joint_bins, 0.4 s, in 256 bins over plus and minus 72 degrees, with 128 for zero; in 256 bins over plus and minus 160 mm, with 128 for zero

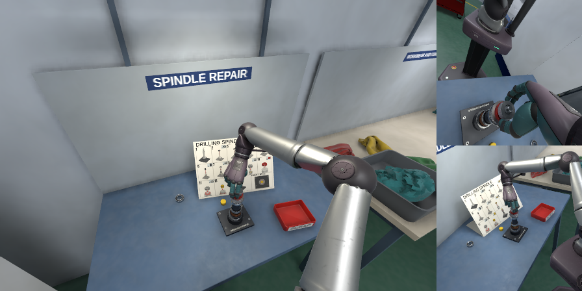R joints 22 55 61 70 -16 100 -124, 500 121 208, 1 0 -100, -93 36 -1, 39, tips 16 19 124, 24 74 126, 7 74 126, -10 43 56, -22 42 51. Torso joints 663. Base. Camera 30 161 765, 81 7 -58, 8 -100 0

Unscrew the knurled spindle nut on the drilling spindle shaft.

135 124 127 135 137 114 144 139 127 125 128 128 132 128 128 132 127 128 126 133 128 127 133 128 128 128 128
